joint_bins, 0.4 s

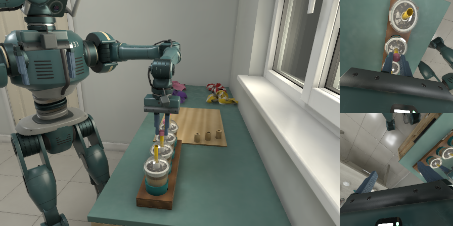R joints 123 38 -90 112 -58 99 -103, 349 -121 392, 0 0 -100, 0 100 0, 110. L joints 93 33 -95 87 -87 86 1, 511 147 194, -1 -1 -100, -80 -60 1, 19. Torso joints 411. Base. Camera 1018 -344 530, -65 67 -36, 72 70 1

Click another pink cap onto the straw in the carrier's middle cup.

128 127 128 127 128 128 127 255 124 128 126 127 125 124 127 0 128 128 128 128
